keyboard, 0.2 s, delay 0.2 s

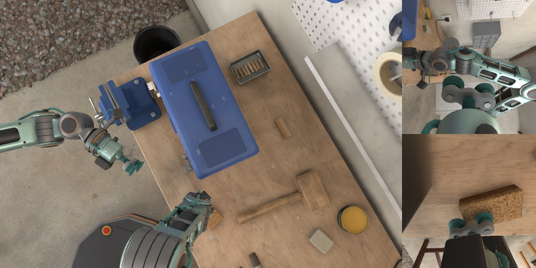R 3 1086 -50, 1 100 -1, 70 -1 -72, 0. L -147 802 49, 82 0 -57, -18 -95 -25, 40. Camera 1124, 1 99 17, 100 -2 0

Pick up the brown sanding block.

R> f3 s1
